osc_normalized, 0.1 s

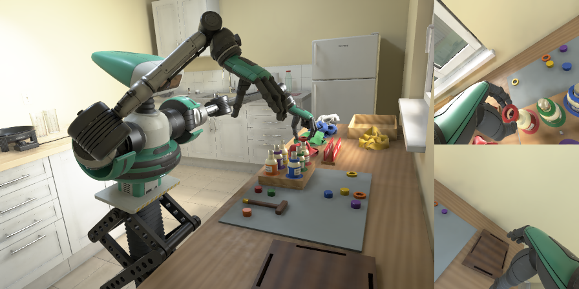R 534 -141 380, -1 0 -100, 100 0 -1, 96, tips 15 -12 123, 21 106 124, 4 106 125, -13 107 122, -28 104 102. L 504 448 167, 1 -1 -100, -98 -18 -1, 32, tips 15 -20 124, 24 -67 125, 6 -68 125, -10 -43 56, -22 -42 51. Base. Camera 789 -793 509, -48 84 -27, 88 47 -8

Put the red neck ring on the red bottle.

[0.000, 0.000, 0.000, 0.000, 0.000, 0.000, -1.00, 0.000, 0.000, 0.000, 0.000, 0.000, 0.000, 0.000, 0.000, 0.000, 0.000, 0.000, 0.000, 0.000, 0.000, 0.000, 0.002, 0.000, -0.036, 0.000, 0.000, 0.000, 0.64, 0.000, 0.000, 0.000, 0.000, 0.000, 0.000, 0.000, 0.000, 0.000, 0.000, 0.000, 0.000, 0.000, 0.000, 0.000, 0.000, 0.000, 0.000]
